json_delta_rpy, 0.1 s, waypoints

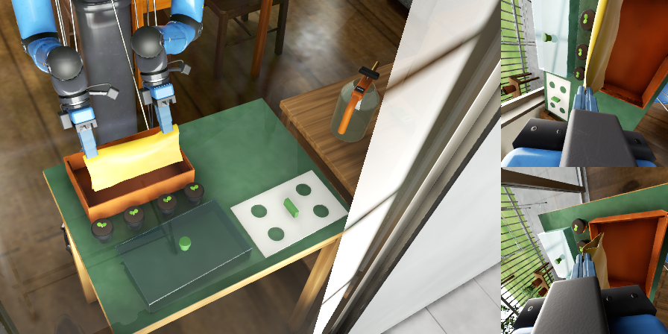R 451 -191 219, 46 4 -89, -88 -8 -47, 2. L 434 9 218, 46 4 -88, -88 -7 -47, 2. Base. Camera 1316 -313 1239, -52 36 -77, 43 89 12

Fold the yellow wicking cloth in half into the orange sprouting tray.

{"right": {"position": {"x": 11.8, "y": 1.6, "z": -43.6}, "rotation": {"roll": -0.6, "pitch": 5.5, "yaw": -0.5}, "grip": 0.00}, "left": {"position": {"x": 13.6, "y": 0.4, "z": -43.9}, "rotation": {"roll": -0.5, "pitch": 5.6, "yaw": 0.0}, "grip": 0.00}, "base": {"forward": 0.0, "left": -0.1, "turn_left": 0.0}}
